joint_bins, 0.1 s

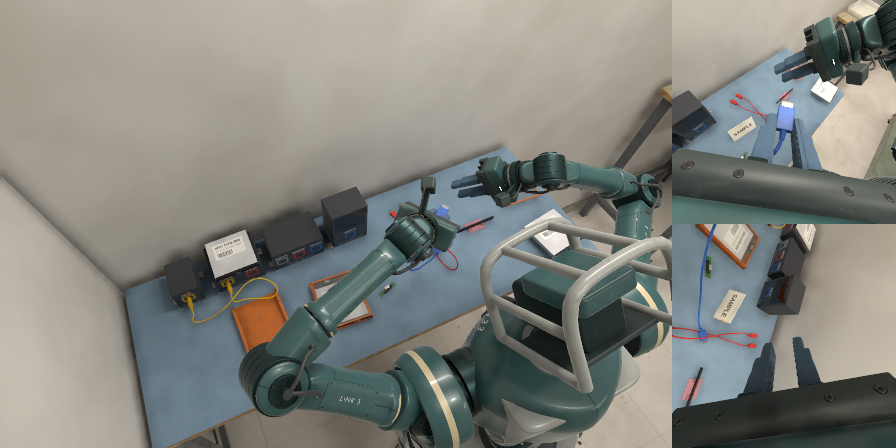R joints 86 51 -54 127 -98 74 -59, 440 -91 345, 54 54 -64, 45 45 77, 23. L joints -22 131 68 127 -53 44 20, 341 41 436, 42 -65 -64, -83 -55 1, 19. Torso joints 415. Base. Camera -62 410 1196, 52 -19 -83, -39 -92 -4

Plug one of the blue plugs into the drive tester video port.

128 128 128 128 128 128 128 53 130 121 129 130 131 133 124 0 128 128 128 128
